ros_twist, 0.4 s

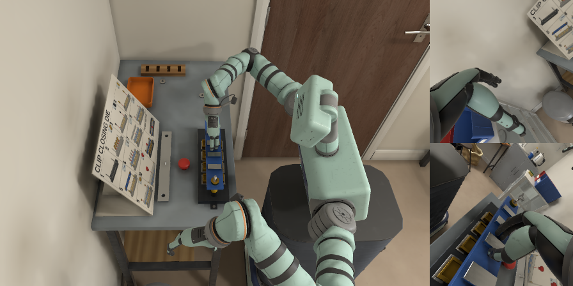R 426 -164 109, -1 -1 -100, 6 100 -1, 27, tips 13 19 104, 20 59 105, 5 59 105. L 499 322 323, 0 0 -100, -100 0 0, 81, tips 13 10 103, 18 -89 104, 3 -90 105. Base. Camera 504 681 1195, -6 -61 -79, -100 3 5

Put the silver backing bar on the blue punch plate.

right_twist: {linear: {x: 0.000, y: 0.000, z: 0.058}, angular: {x: 0.00, y: 0.00, z: 0.00}}
right_gripper: {position: 0.027}
right_thumb: {thumb_x: 0.000, thumb_y: 0.000, thumb_z: 0.000}
right_index: {index_x: 0.000, index_y: 0.000, index_z: 0.000}
right_middle: {middle_x: 0.000, middle_y: 0.000, middle_z: 0.000}
left_twist: {linear: {x: -0.002, y: -0.001, z: 0.001}, angular: {x: 0.00, y: 0.00, z: 0.00}}
left_gripper: {position: 0.081}
left_thumb: {thumb_x: 0.000, thumb_y: 0.000, thumb_z: 0.000}
left_index: {index_x: 0.000, index_y: 0.000, index_z: 0.000}
left_middle: {middle_x: 0.000, middle_y: 0.000, middle_z: 0.000}
cmd_vel: {linear: {x: 0.000, y: 0.000}, angular: {z: 0.000}}
